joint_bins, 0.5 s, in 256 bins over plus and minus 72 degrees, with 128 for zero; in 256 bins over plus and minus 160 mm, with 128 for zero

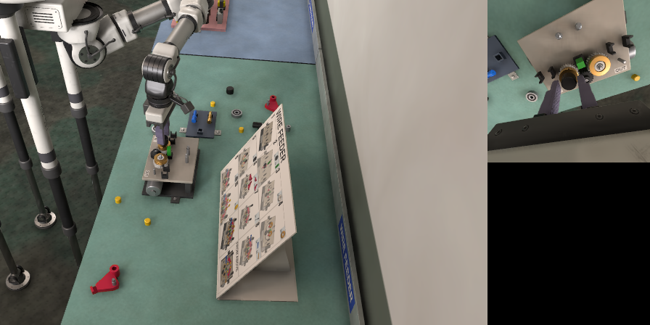R joints -30 108 82 134 72 84 -95, 499 -214 113, 1 1 -100, -17 -99 -1, 30. Torso joints 573. Base. Camera 712 -1241 1016, 1 72 -69, 100 4 7

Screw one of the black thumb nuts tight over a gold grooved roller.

127 134 130 128 125 122 26 70 128 128 128 128
